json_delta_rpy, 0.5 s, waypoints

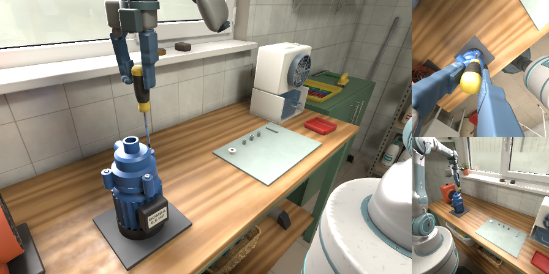R 380 425 379, 0 0 -100, -60 -80 0, 28. Base. Camera -127 487 539, 81 -31 -50, -35 -94 3

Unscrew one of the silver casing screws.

{"arm": {"position": {"x": -5.9, "y": 4.4, "z": 5.5}, "rotation": {"roll": 0.2, "pitch": -0.3, "yaw": -35.8}, "grip": 0.01}, "base": {"forward": 0.2, "left": -0.1, "turn_left": 0.0}}
